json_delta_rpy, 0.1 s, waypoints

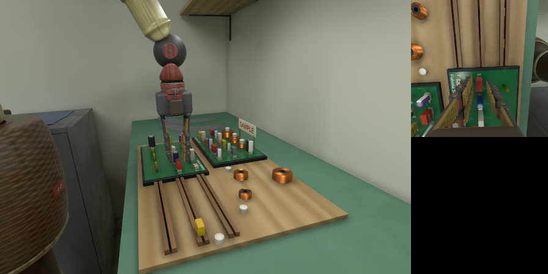R 533 0 80, -1 1 -100, -99 -11 1, 30. Camera 511 -604 325, 16 94 -31, 98 -18 -4

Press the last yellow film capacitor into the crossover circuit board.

{"arm": {"position": {"x": 6.3, "y": -69.7, "z": 15.1}, "rotation": {"roll": 0.0, "pitch": -0.5, "yaw": -0.2}}}
